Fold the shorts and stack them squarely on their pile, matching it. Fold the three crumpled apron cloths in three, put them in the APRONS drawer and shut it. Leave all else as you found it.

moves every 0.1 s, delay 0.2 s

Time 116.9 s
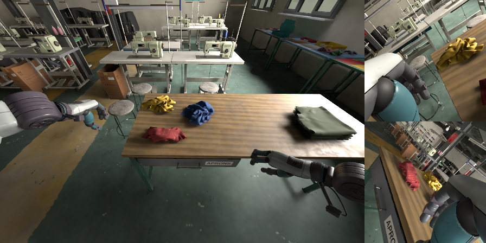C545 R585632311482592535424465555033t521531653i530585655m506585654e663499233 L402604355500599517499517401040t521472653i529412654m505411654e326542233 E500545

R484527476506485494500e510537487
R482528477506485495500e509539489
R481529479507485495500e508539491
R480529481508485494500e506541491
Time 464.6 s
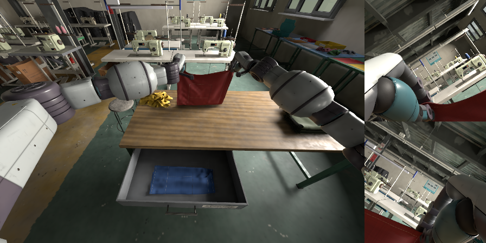C545 R578577445491573567490432573000t517550652i529559654m504560655e640577290 L499582446509573568490568428000t524450654i531435655m510440654e394556326 E500545

R500528475 L500528477e492513493
R500530475498500500500 L500529476498500500500e492515493
R501529475 L500527476e492514493
R500528474 L501528475498500501500
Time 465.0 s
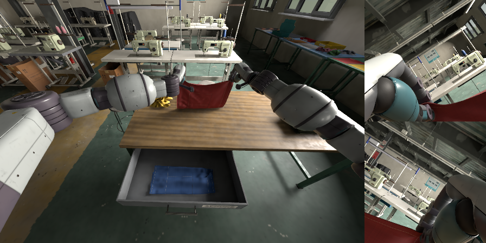C545 R578589434491575566490434574000t517550652i529559654m504560655e644582281 L499594435509574566489567426000t524450654i531435655m510440654e391562324 E500545

R500528474498500500500 L500528475
R500527474 L500527475499500500500
R500528474e508507478 L500527475e494515492
R500529474 L501528475e495514492
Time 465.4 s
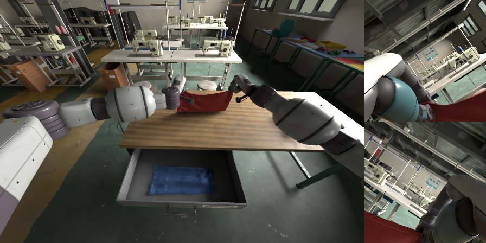C545 R578600423491576565490435575000t517550652i529559654m504560655e647587271 L499605425509576565489565425000t524450654i531435655m510440654e387568320 E500545

R500527474 L501526476e496514492
R500529473 L500528475e496516491
R500528474 L500528475e496516491
R500527474 L500527475e496516491
